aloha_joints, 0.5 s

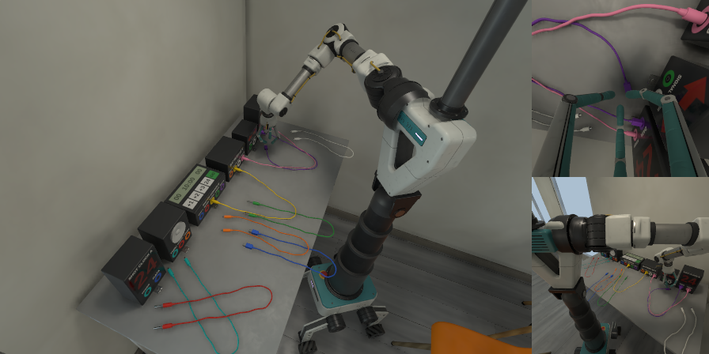R joints 58 95 -102 112 64 -60 79, 267 -634 65, -12 -20 -97, 64 -76 8, 24, tips 0 -19 200, 16 9 199, -16 9 199. Torso joints 479. Base. Camera 576 498 1029, -18 -66 -73, -98 22 4
[1.011, 1.657, -1.776, 1.959, 1.108, -1.049, 1.387, 0.14, 0.000, -0.019, 0.200, 0.016, 0.009, 0.199, -0.016, 0.009, 0.199, 0.479, 0.000, 0.000, 0.000]

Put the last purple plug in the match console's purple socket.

[0.973, 1.662, -1.772, 1.936, 1.121, -0.923, 0.975, 0.14, 0.000, -0.018, 0.199, 0.016, 0.009, 0.199, -0.016, 0.009, 0.199, 0.479, 0.000, 0.000, 0.000]
